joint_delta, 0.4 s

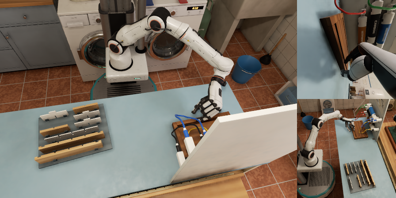R joints -57 40 76 -96 96 32, 594 389 841, 22 -72 -66, 97 13 18, 12, tips 22 43 177, 25 94 179, 2 59 103, -15 57 94, -30 56 85. Torso joints 313. Camera 1043 23 1733, -54 11 -84, 13 99 5

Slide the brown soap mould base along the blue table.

R488472548508505516488t500500500i500482495m498502502r501500500l500500500
